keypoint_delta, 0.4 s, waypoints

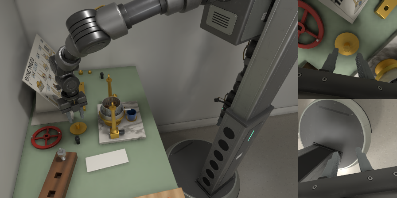R 526 1049 983, -21 97 -11, 42 19 89, 40. L -285 736 682, 0 100 0, 82 0 57, 43. Base. Camera 1572, 4 66 75, 100 -6 0

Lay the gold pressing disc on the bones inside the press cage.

R500500500 L499549500499500500499500501 B500500500
